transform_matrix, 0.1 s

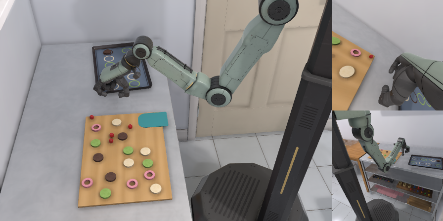R 611 210 848, 3 0 -100, 91 41 3, 28, tips 22 24 129, 22 89 130, 8 53 90, -14 49 80. Base. Camera -112 1126 1796, 35 -66 -67, -89 -46 0
matrix: -0.411 0.911 0.027 0.611 0.911 0.411 0.003 0.210 -0.008 0.026 -1.000 0.848; gripper: 0.028; thumb: 0.022 0.024 0.129; index: 0.022 0.089 0.130; middle: 0.008 0.053 0.090; ring: -0.014 0.049 0.080
base: 0.000 0.000 0.000

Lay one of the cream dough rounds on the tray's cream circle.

matrix: -0.444 0.896 0.021 0.580 0.896 0.444 0.007 0.251 -0.003 0.022 -1.000 0.848
